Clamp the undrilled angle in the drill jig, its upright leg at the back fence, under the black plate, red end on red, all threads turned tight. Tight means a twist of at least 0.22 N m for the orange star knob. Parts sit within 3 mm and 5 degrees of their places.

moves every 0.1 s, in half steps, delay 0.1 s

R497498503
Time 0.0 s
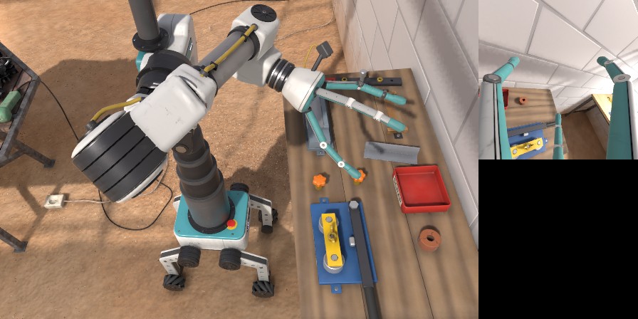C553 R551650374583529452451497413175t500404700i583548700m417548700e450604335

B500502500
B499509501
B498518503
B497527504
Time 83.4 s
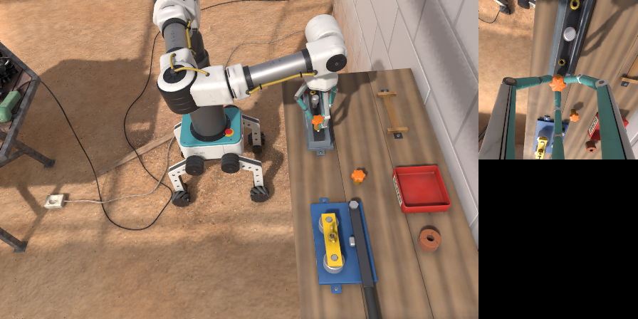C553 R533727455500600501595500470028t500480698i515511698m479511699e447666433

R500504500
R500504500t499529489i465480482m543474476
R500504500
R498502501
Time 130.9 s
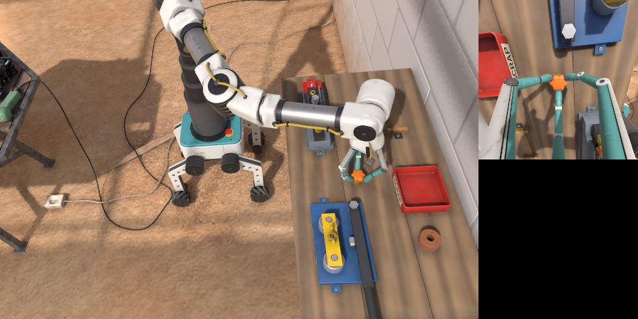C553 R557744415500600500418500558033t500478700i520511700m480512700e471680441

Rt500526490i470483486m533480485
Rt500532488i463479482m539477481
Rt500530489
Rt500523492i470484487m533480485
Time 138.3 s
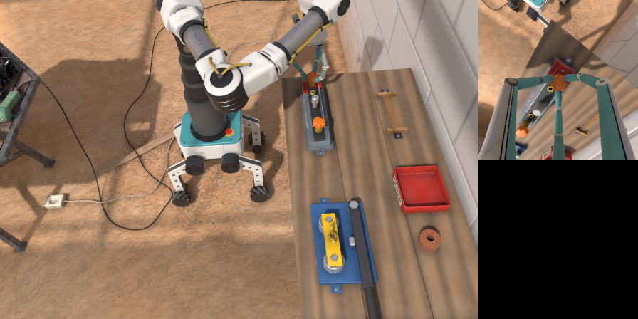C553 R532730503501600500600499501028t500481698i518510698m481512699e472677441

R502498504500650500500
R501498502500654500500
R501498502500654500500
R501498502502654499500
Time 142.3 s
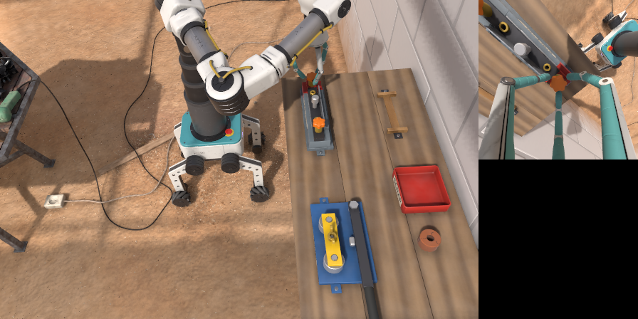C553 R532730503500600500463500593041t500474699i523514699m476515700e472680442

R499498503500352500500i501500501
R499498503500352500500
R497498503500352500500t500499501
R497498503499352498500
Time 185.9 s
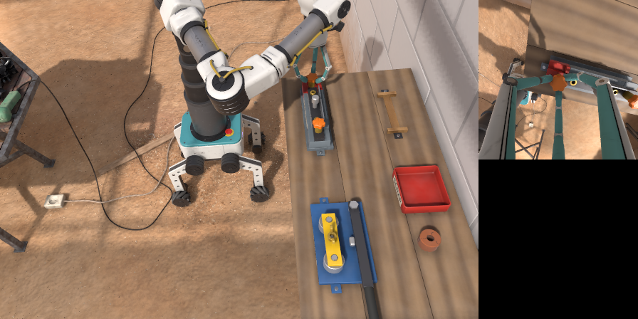C553 R533732503500600500469500405028t500480698i519509699m483511699e472680442

R498496501502650499500
R496496502500652500500i457479478m539474479
R496496502500648500500
R496496502500636500500
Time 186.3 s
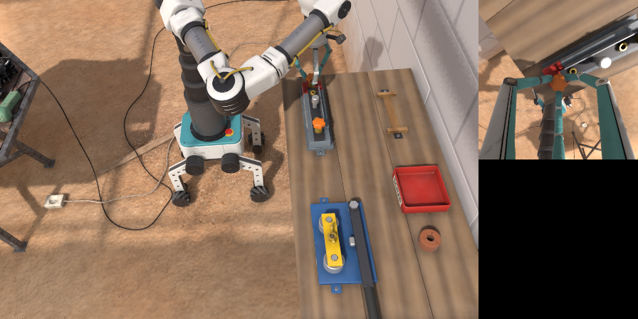C553 R533732503500600500406500465028t500480698i519510699m483511699e472681442

R496496502500620500500
R496496502500606500500
R496496502500598500500
R495496502500594500500i456480478m539473478e494494496
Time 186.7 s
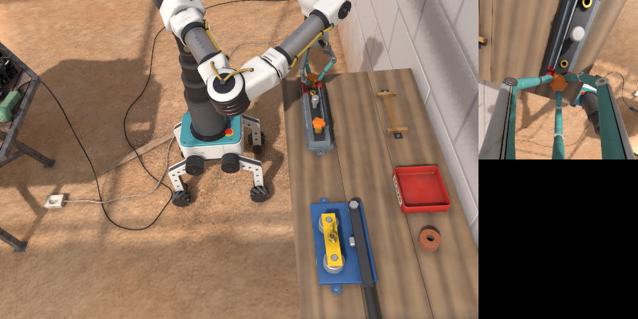C553 R533732503500600500403500525028t500480698i519510699m483511699e472682443

R495496502499592498500
R495496502499592498500
R495496502500592500500
R495496504500582500500i455482478m537470478
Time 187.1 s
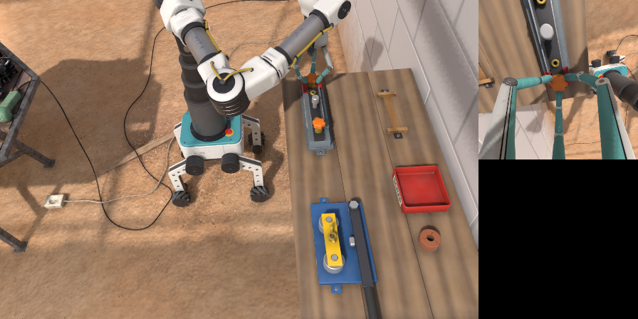C553 R533732503501600500429501570029t500480698i519509699m483513699e472682442

R495496504500564500500t500532487i453486478m535467478
R495496504500546500500i451490478m533465479
R495494504500536500500i450492478m532464479
R495494504500532500500
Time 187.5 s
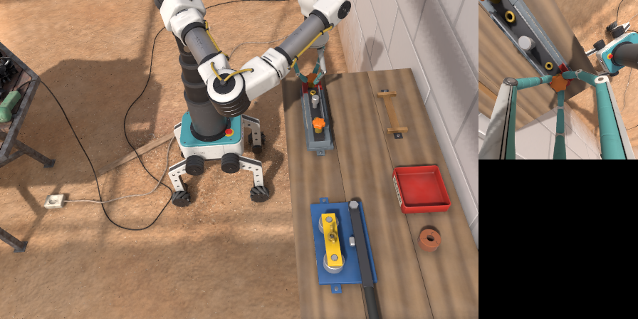C553 R533732503501600500464500593028t500481698i521504698m486515698e472682443

R495494504500532500500i449493477m531462478
R495496504500532500500i449494477m531461478
R497496503500498500500t501531488i448495478m531460478
Rt501531488i448496478m531459478
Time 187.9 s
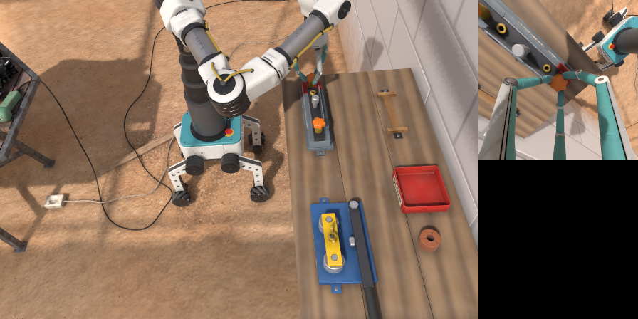C553 R533732503500600500478500598028t500481698i521504698m485515698e472682443

Rt501531488i448497478m531459477
hold
Rt501531487i448497477m532459477
Rt501527490i456489480m529465481
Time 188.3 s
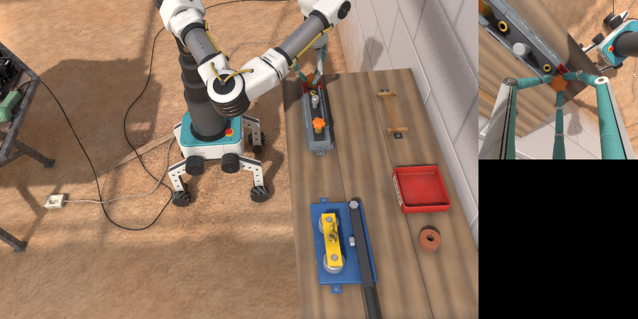C553 R533732503500600500472500596028t500481698i520506698m483512699e472682443

Rt500511497i482496495m513486495
R499494503t500499500i500500501m501502500
R499484503t500499500i501501500m500502500
R497474503t500499500i501502500m499502500
R495454504498502496500t500498500m499501500e497476493
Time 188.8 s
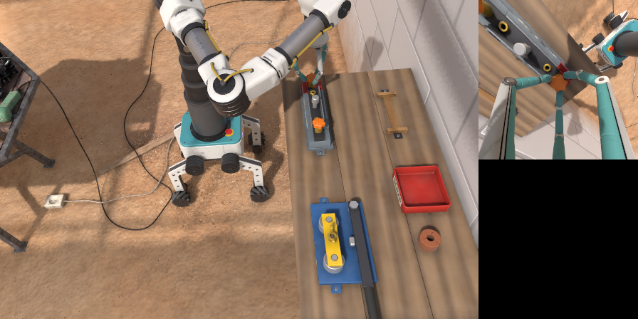C553 R533730503500600500473500596033t500479698i523506699m481514699e473682443

R492436506497500493500t500496500i502503500m496502500e495462489
R487426506494500483500t500488501i508508500m490504500
R483424506492500473500t500490501i507508500m491503500
R479430507490500465500t500493501i505507500m493501500
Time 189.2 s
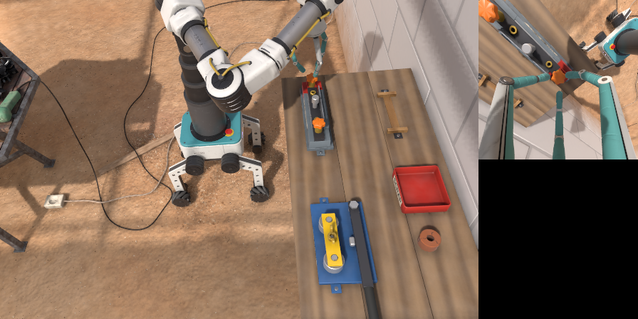C553 R532721503506600498473504596047t500470699i527512699m475517699e473677442

R479434507490500463500
R479442507491500467500t500499500
R484448507492500473500t500499500
R487458506493500481500
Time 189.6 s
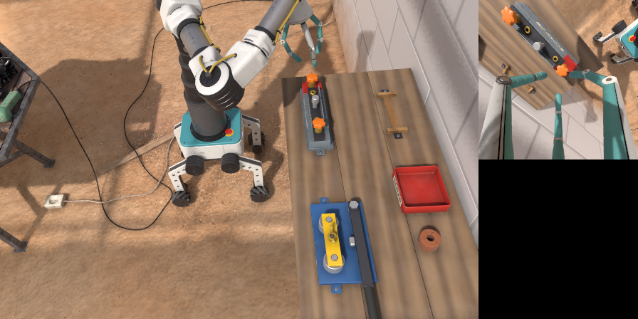C553 R531710504526596493475514596055t500466699i530517699m471517699e468672439

R489468505497500488500
R493478503
R495488502499500498500
hold
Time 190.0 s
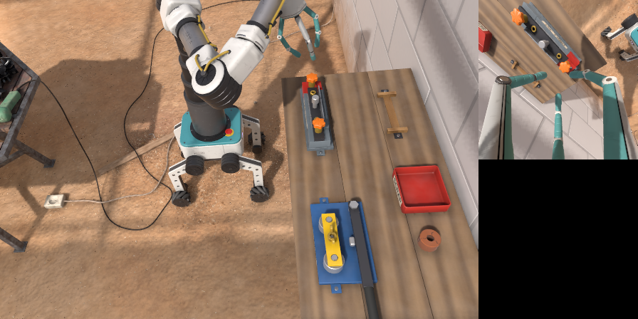C553 R530705504533594491477517596056t500466699i530517699m471517699e467670438

hold
hold
hold
hold
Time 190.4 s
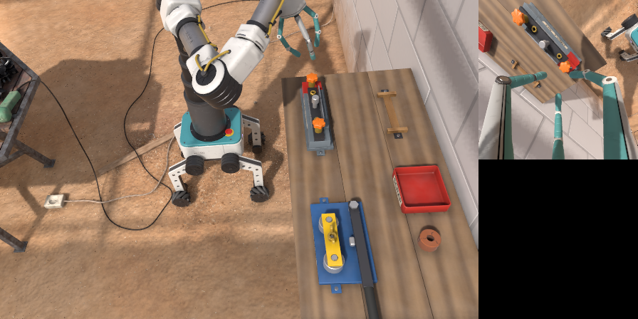C553 R529705504533594491476518596056t500466699i530517699m471517699e467670439

hold
hold
hold
hold
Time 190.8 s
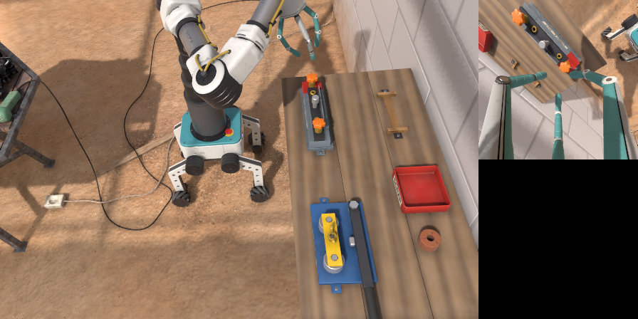C553 R529705504533594491476518596056t500466699i530517699m471517699e467670439

hold
hold
hold
hold
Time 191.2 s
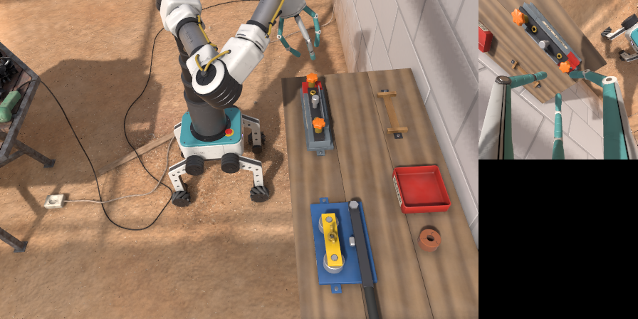C553 R529705504533594491476518596056t500466699i530517699m471517699e467670439

done
